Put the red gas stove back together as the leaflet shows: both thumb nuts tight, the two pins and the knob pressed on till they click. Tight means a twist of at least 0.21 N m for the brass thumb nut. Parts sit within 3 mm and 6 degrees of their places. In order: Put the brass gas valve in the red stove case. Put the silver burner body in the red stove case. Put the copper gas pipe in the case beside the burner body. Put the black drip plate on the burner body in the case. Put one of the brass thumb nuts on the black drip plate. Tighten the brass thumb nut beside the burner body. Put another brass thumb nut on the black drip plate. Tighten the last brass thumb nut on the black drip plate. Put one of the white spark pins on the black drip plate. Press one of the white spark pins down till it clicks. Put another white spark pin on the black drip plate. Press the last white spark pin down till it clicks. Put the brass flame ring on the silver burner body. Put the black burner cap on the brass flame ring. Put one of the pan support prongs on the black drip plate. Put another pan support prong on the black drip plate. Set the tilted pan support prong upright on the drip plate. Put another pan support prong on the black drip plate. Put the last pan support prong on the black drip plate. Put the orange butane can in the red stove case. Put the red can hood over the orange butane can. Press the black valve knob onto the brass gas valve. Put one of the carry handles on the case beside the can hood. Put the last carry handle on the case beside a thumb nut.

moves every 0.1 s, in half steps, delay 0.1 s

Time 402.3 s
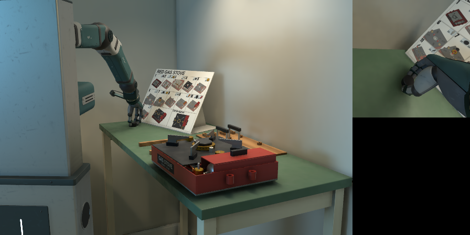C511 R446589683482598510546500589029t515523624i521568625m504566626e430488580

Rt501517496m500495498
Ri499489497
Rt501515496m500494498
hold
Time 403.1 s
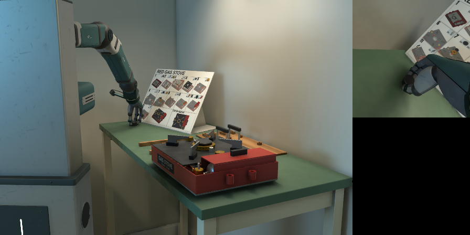C511 R446587683482598509546500589026t515526624i521567625m504567625e430486579

R533478423500508500500t502525492
R540488403500510500500
R539494399500512500500
R541496398497512501500
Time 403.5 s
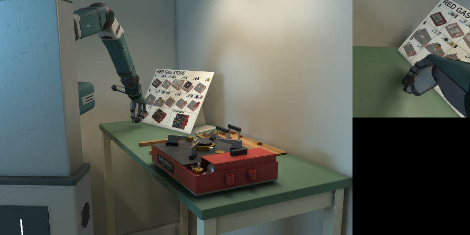C511 R452581669482598511551499586025t516526624i521566625m504567625e433469575

R544496396497512501500
R543496398498512499500
R541496398498514499500
R544496396498514499500
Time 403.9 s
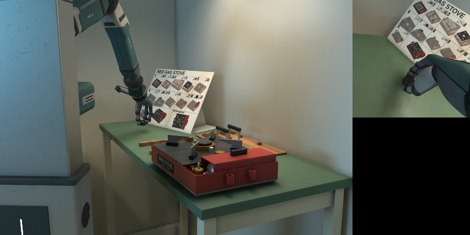C511 R462580644483598513559499580025t516526624i521566625m504567625e440455566

R544496396498516499500
R544496396500518500500
R544496396500518500500
R543496400498518499500
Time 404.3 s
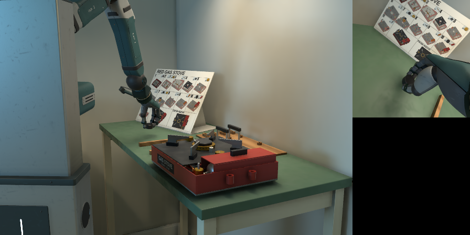C511 R470579624485598515568499574025t516526624i521566625m504567625e445449560

R541498406497516501500
R535498425498514499500
R524498447498510499500
R514498471498506499500
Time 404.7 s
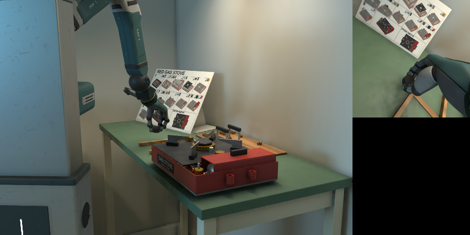C511 R479578604487598516577500564025t516526624i521566625m504567625e451443552

hold
hold
hold
hold
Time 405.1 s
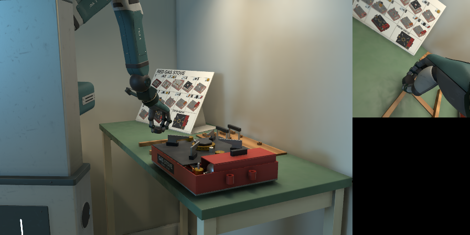C511 R480578602487598516578500563025t516526624i521566625m504567625e452443551

B501500499
B507500489
B516500472
R504502501 B525499457
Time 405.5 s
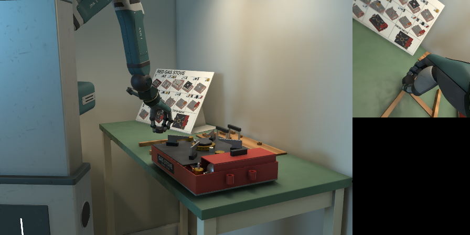C511 R483578602488598517579500561025t516526624i521566625m504567625e453443552

B528499452
B524499460
R498500499 B513500477
B506500492
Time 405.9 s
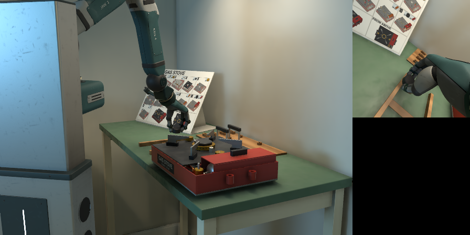C511 R500578603490598518587500550025t516526624i521566625m504567625e464443557

R497498497 B506500496
B507500495
hold
hold
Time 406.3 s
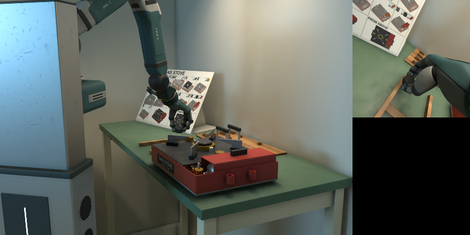C511 R501579604490598518587500549025t516526624i521566625m504567625e465443558

hold
hold
hold
hold
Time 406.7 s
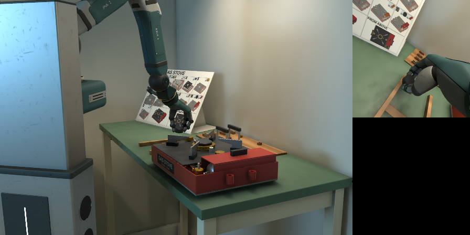C511 R501578603490598518587500549025t516526624i521566625m504567625e465443558

hold
R500476500
R501448498
R504422489500502500500
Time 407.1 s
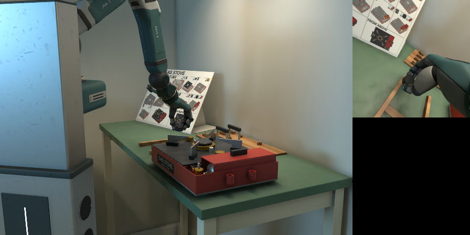C511 R501575603490598518587500549025t516526624i521566625m504567625e464442557

R509412473500506500500
R522428446500512500500
R532452420498518499500
R537476405497522501500
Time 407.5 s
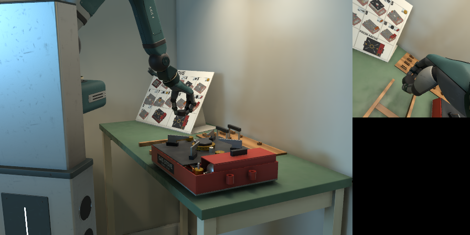C511 R506558592492598519591499541025t516526624i521566625m504567625e456427543

R539494399497524501500
R542502396498526499500
R543502394498526499500
R539500391498526499500
